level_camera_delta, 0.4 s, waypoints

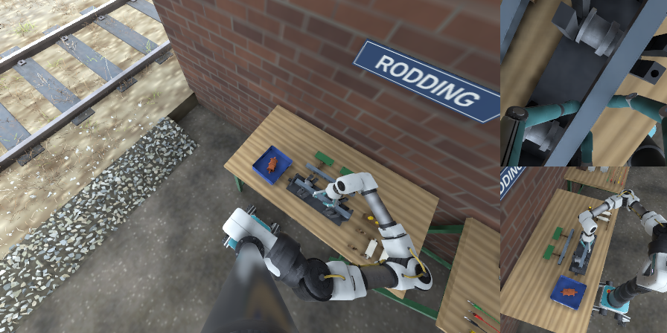R 427 1004 193, 0 100 -1, -60 -1 -80, 41, tips 0 -11 202, 27 22 200, -27 21 201. Base. Camera 1120, -1 93 36, 100 1 0

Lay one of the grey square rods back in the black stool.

R500527500500500500485t500515495i499490499m501490499 B500500500
